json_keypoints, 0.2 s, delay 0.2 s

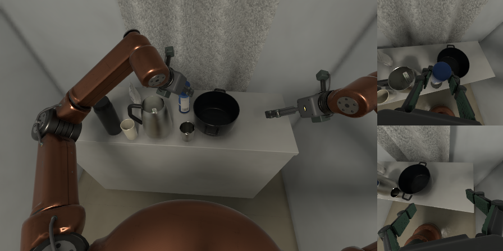R 563 -318 293, 54 21 -82, 36 -93 0, 138. L 611 58 322, 55 -25 -80, -42 -91 0, 46. Camera 76 4 846, 58 4 -81, 6 -100 0
{"right": {"points": [498.0, -342.9, 390.7, 534.1, -244.6, 292.4, 591.1, -391.9, 292.8]}, "left": {"points": [545.1, 88.0, 417.5, 596.9, 28.0, 321.5, 624.6, 88.4, 321.7]}}

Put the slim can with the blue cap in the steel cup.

{"right": {"points": [498.1, -342.6, 390.6, 534.2, -244.2, 292.4, 591.3, -391.5, 292.7]}, "left": {"points": [537.8, 68.1, 326.6, 594.9, 16.1, 230.4, 614.7, 70.0, 230.2]}}
